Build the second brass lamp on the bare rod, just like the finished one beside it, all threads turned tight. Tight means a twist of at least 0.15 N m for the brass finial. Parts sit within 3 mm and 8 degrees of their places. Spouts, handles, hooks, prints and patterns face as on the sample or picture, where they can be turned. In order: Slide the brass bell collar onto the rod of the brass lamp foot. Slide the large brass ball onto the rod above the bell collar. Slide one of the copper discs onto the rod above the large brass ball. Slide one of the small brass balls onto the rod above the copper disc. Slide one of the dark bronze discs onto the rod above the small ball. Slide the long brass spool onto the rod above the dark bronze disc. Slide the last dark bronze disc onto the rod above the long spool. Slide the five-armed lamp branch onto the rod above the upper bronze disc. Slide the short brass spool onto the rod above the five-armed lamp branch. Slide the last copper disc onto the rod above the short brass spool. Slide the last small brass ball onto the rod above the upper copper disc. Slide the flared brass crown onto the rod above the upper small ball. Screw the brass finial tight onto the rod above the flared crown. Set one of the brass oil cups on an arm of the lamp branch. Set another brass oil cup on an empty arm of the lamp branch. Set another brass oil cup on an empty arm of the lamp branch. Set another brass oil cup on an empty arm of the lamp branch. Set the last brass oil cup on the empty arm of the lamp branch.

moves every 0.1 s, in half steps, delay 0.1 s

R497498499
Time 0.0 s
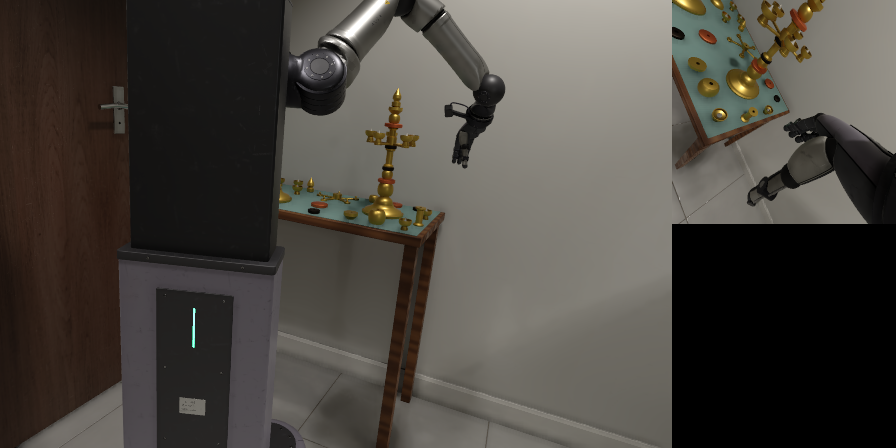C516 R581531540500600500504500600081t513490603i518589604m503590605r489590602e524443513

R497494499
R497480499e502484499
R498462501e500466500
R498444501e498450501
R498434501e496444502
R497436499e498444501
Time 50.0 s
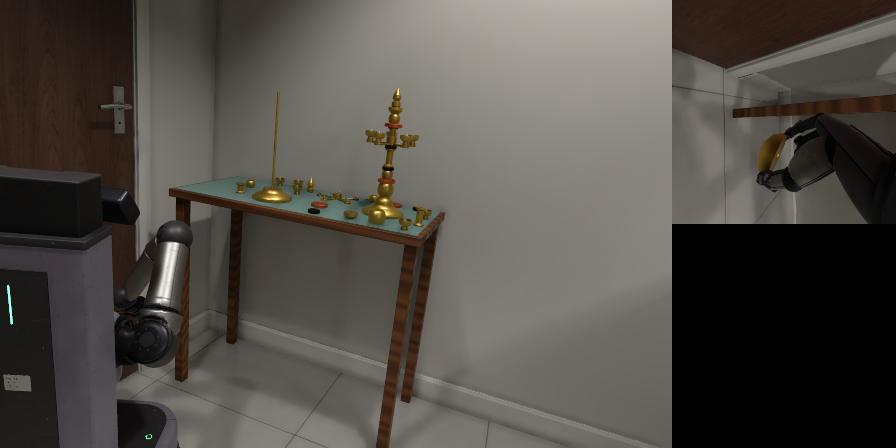C516 R369695584542591506486500599034t513508604i514571606m505538553r492536547e400598538

R500430500e503438493
R498430498e503438493
R498432498e503440495
R500438498e502442498
R500440500e502442500
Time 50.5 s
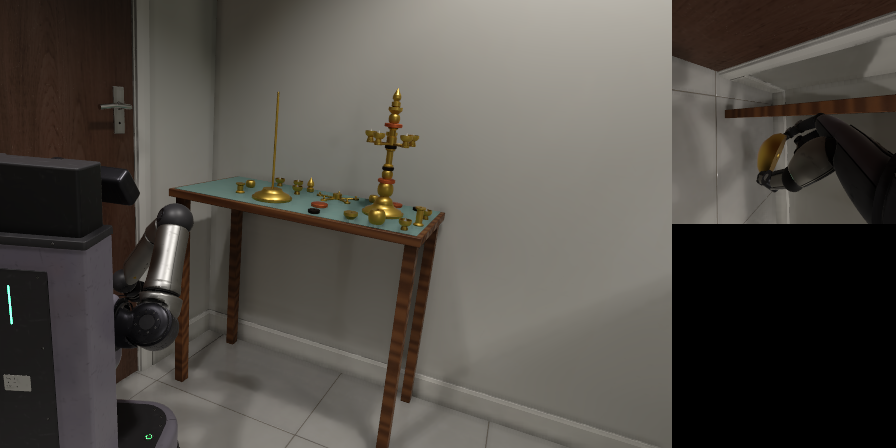C516 R368682584542591506486500599034t513508604i514571606m505538553r492536547e400587537

R500440500e500442500
R500440500e500442500
R500438500e500442498
R500440500e500444500
R498438500e500442498
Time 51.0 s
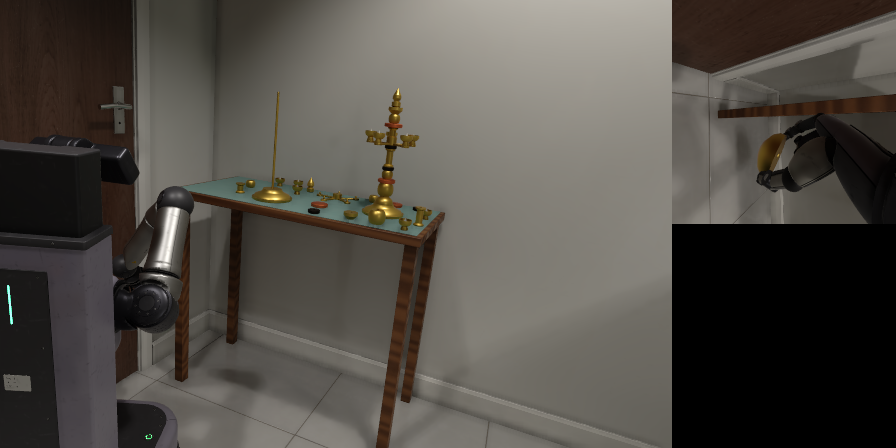C516 R369670584542591506486500599034t513508604i514571606m505538553r492536547e400575537

R498440498e500444500
R498442498e500444500
R500444498e500444500
R500440500e500444498
R500444500e500446500
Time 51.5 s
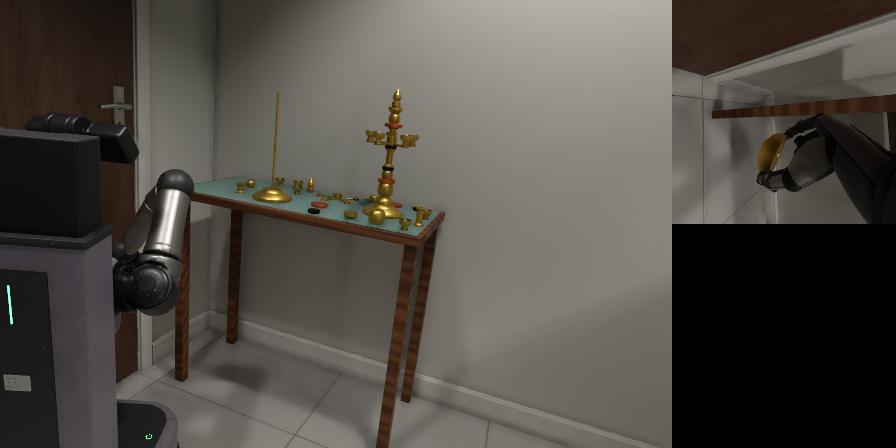C516 R369659584542591506486500599034t513508604i514571606m505538553r492536547e400564537

R500444500e500446500
R500442498e500444500
R500440498e500442500
R498438498e500440500
R498436498e500440500
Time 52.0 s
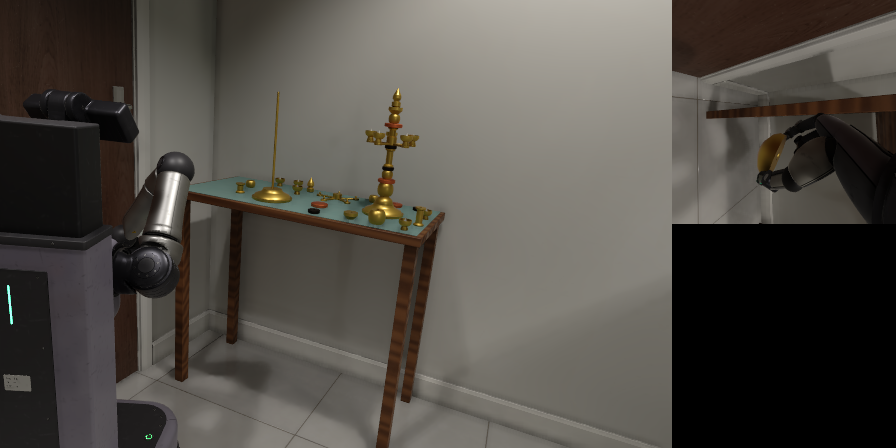C516 R369648584542591506486500599034t513508604i514571606m505538553r492536547e400553537

R498436500e500440498
R500440500e500442500
R500440500e500442500
R500438498e500440500
R498436498e500438498
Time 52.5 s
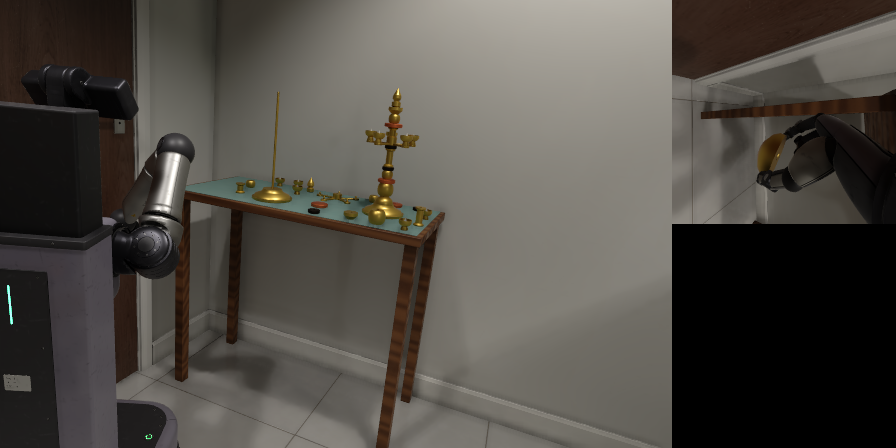C516 R369636584542591506486500599034t513508604i514571606m505538553r492536547e400541537

R498438498e500440498
R498438498e500442498
R500440500e502444500
R500440500e502442500
R500442498t501520497e500442500
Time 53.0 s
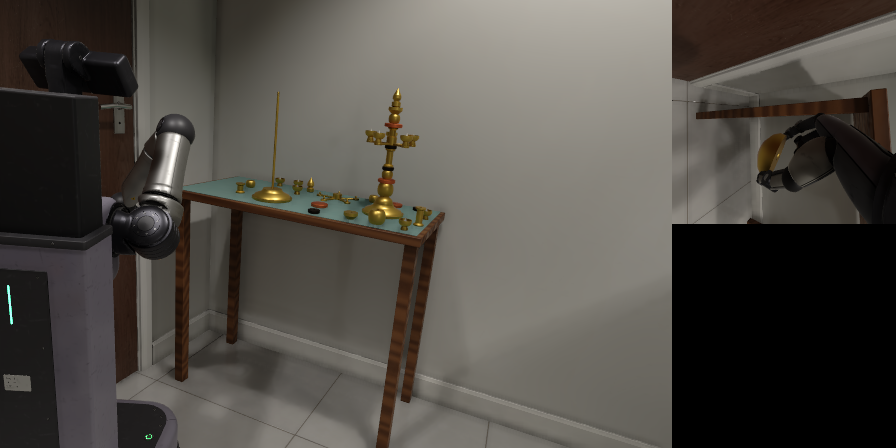C516 R369625584542591506486500599034t513508604i514571606m505538553r492536547e400529537

R500440498e500442500
R498442498e498442500
R498446498e496446503
R498454498e495452505
R500464498e497462505
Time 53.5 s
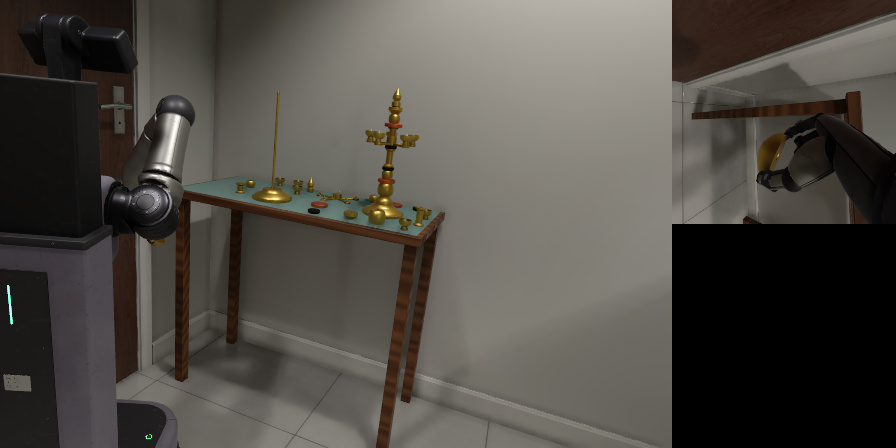C516 R368614584542591506486500599034t513508604i513571606m505538553r492536547e400518537

R500474500e498474502
R500482500
hold
hold
hold
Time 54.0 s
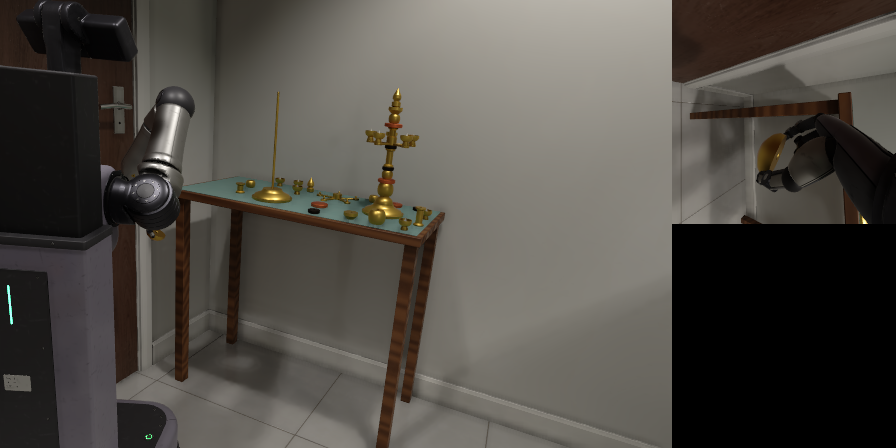C516 R369610584542591506486500599034t513508604i513571606m505538553r492536547e400513538

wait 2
R498494498
R498488498e500490500
R498480498e500480500
R500470498e500470500
R500460498e500462500
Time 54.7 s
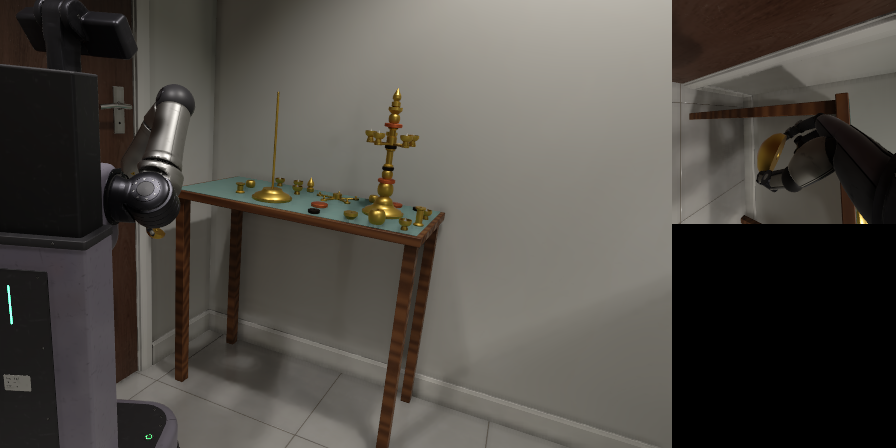C516 R368608584542591506486500599034t513508604i513571606m505538553r492536547e400512538

R500452498e500454500
R500442498e502446498
R498434498e503440495
R498430498e505438493
R498430498e505440493
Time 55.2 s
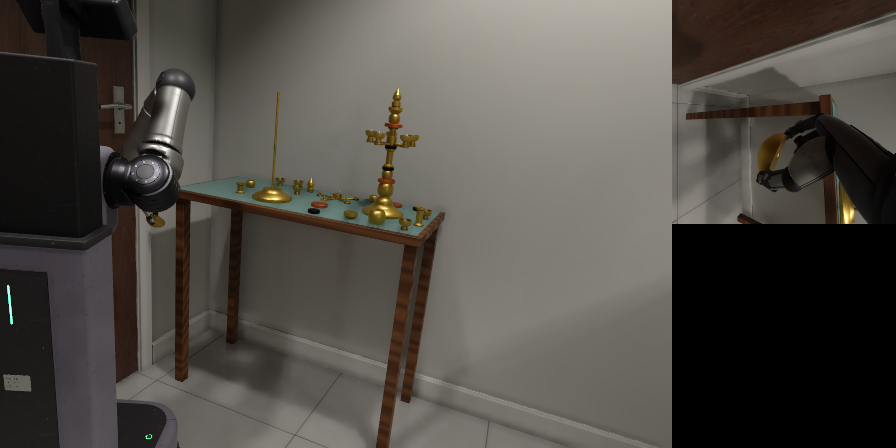C516 R369598584542591506486500599034t513508604i513571606m505538553r492536547e400503537

R500438498e502444498
R500440500e502442498
R500440500e500442500
R500440498e500442500
R498438498e500442500
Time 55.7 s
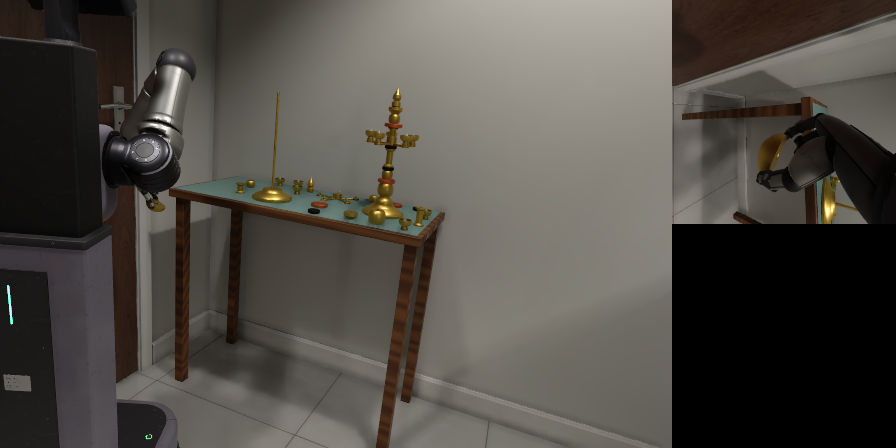C516 R369586584542591506486500599034t513508604i513571606m505538553r492536547e400491537

R498438498e500442498
R498440498e500442498
R500442498e500444500
R500440498e500442500
R500438498e502440500
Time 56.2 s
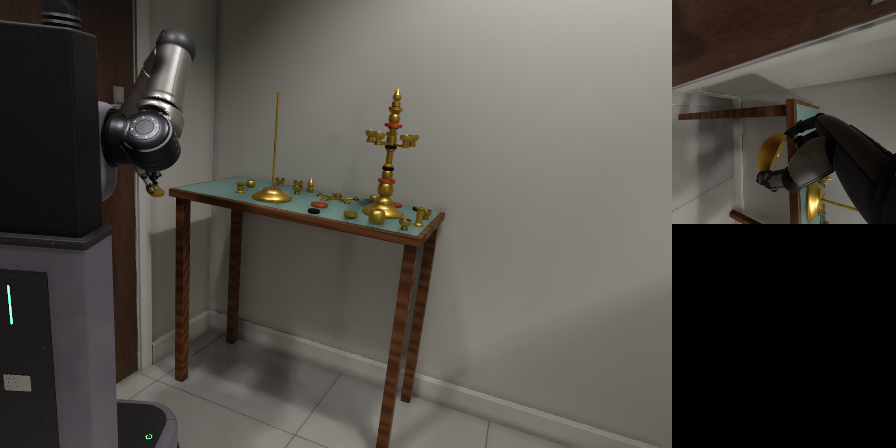C516 R369575584542591506486500599034t513508604i513571606m505538553r492536547e400480537

R500438498e500440500
R498436498e500440498
R498438498e500442498
R498440498e500444498
R498442498e500444500
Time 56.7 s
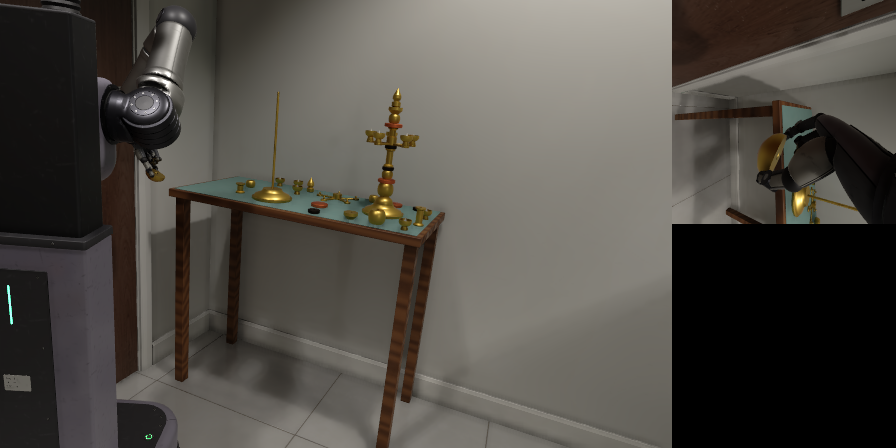C516 R369563584542591506486500599034t513508604i513571606m505538553r492536547e400468537

R500440500e502442500
R500440500e500442500
R500438498e500442500
R498438498e500440500
R498438498e500440500
